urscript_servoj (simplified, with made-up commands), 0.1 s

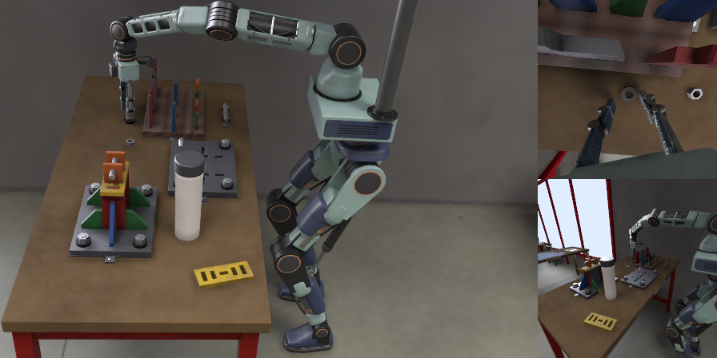R joints -1 79 -46 46 49 69 126, 682 -179 793, 0 0 -100, -36 93 0, 54. Torso joints 362. Base. Camera 457 1716 1839, -12 -82 -56, -99 8 10
servoj([-0.0157, 1.3847, -0.8010, 0.8074, 0.8592, 1.1974, 2.2027])
rq_move(156)
set_torso([0.362])
set_base([0.000, 0.000, 0.0000])

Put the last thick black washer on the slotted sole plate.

servoj([-0.0200, 1.3806, -0.8009, 0.8173, 0.8603, 1.1894, 2.1985])
